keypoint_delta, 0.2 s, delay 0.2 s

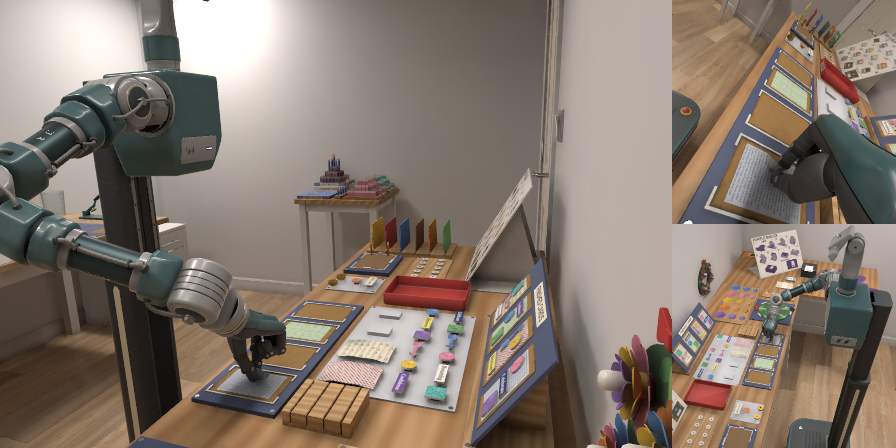R -150 403 726, 4 100 8, 46 -9 88, 0, tips 16 38 124, 17 51 125, 6 44 70, -10 41 62, -22 40 56. Base. Camera 420, -1 21 98, 100 4 0

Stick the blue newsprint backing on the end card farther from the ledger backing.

R499504500493502486508499514t499487499i498519498m500500503r500499503l500500502 B500500500
